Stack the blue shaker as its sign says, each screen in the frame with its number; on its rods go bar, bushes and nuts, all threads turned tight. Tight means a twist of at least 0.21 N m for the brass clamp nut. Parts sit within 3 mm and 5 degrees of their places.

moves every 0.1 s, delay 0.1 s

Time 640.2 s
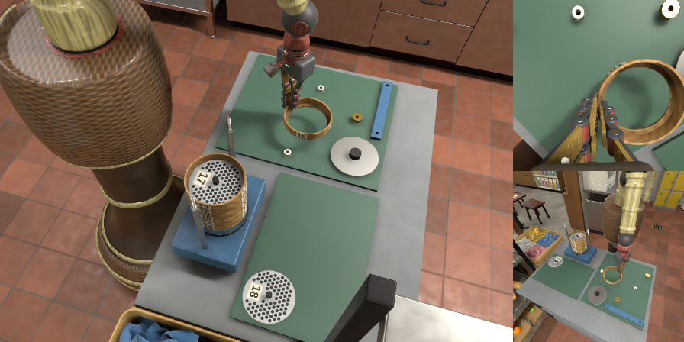C557 R518715449500600500564500423002e473551450

R485466446
R485465447
R485465448
R485465448
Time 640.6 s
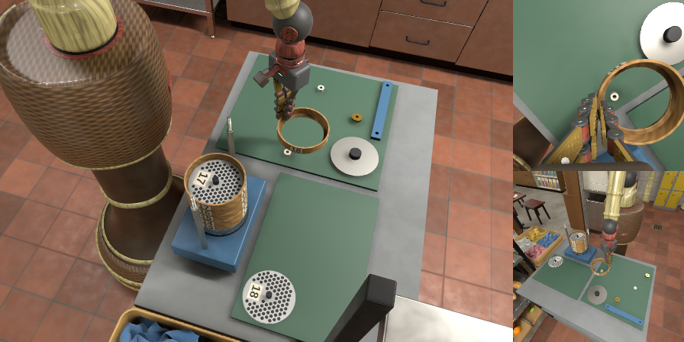C557 R512702427501600501564500423002e463540437

R485465447
R485465447
R485465448
R485465448
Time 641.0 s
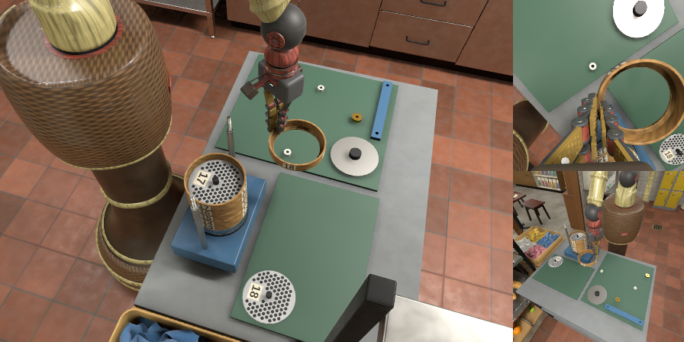C557 R506686403501600501564500423002e449530425

R484464449
R477465451
R469468457
R456474470
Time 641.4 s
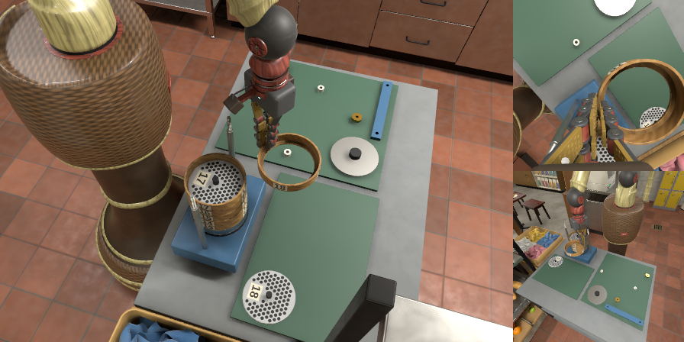C557 R500674384501600501564500423002e441525421

R446481485
R440489500
R440496510
R448504513
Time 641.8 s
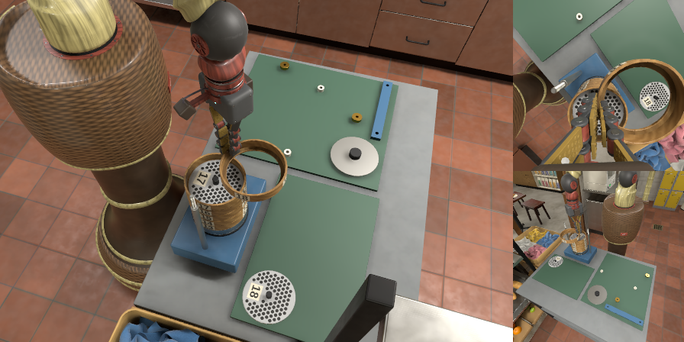C557 R480666376501600500564500423002e427518422

R460510510
R477513505
R490513502
R497508501
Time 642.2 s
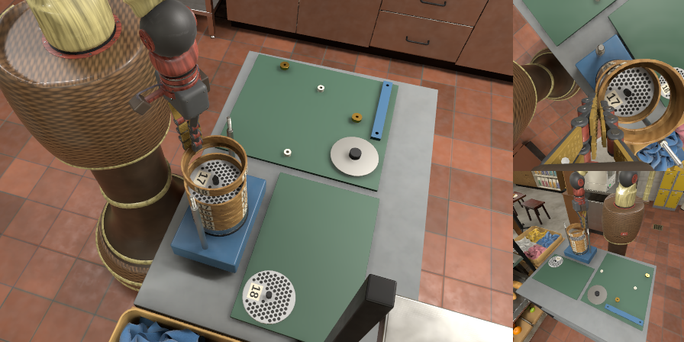C557 R463670380500600500564500423002e420517423

R498504502
hold
hold
hold
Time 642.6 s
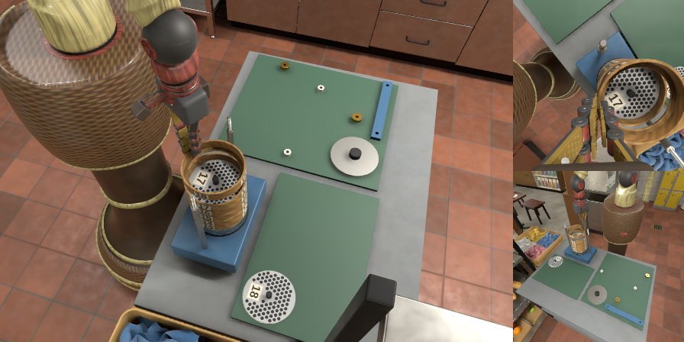C557 R462672380500600500564500423002e421517423

hold
hold
hold
hold
